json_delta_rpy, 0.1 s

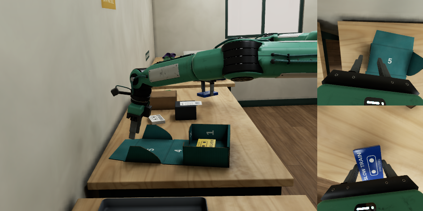R 632 -701 866, 0 0 -100, 68 -73 0, 69. L 832 163 922, 24 -4 -97, -1 -100 4, 45. Base. Camera 488 1194 1316, 23 -94 -26, -97 -22 -5

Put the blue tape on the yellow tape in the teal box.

{"right": {"position": {"x": -0.5, "y": 7.9, "z": 16.1}, "rotation": {"roll": 0.0, "pitch": -0.1, "yaw": 0.5}, "grip": 0.58}}
